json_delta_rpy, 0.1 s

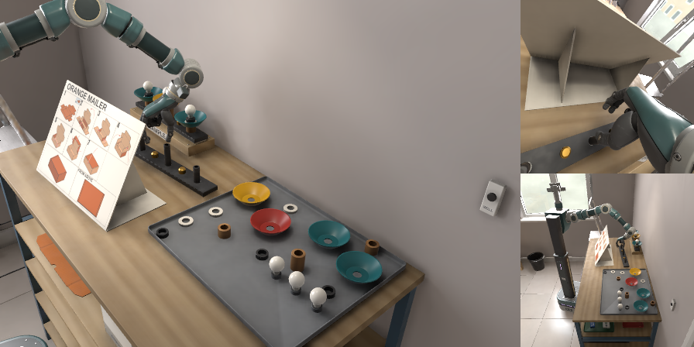R 44 -643 128, -6 3 -100, 35 94 1, 45, tips 15 17 124, 23 77 126, 6 77 125, -10 40 66, -21 39 59. Base. Camera -1231 -330 787, 76 -40 -52, -45 -89 3

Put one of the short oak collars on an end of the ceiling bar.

{"arm": {"position": {"x": -17.6, "y": -4.5, "z": 0.4}, "rotation": {"roll": 0.3, "pitch": 1.4, "yaw": 7.1}}}
